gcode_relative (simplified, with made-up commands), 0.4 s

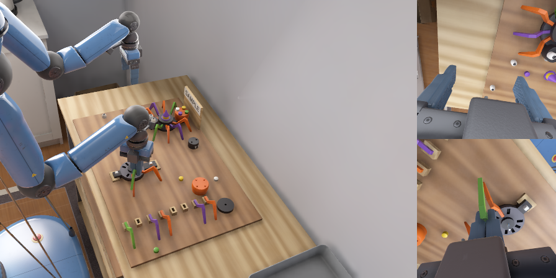R 433 -142 104, 0 -1 -100, -79 62 0, 6. L 565 302 166, 0 0 -100, 0 -100 0, 94. Camera 117 -1018 1119, 40 62 -67, 88 -45 12

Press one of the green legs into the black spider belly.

T1 G91 G1 X-26.3 Y36.5 Z-34.8 A0.2 B-0.3 C-9.1 S0.2
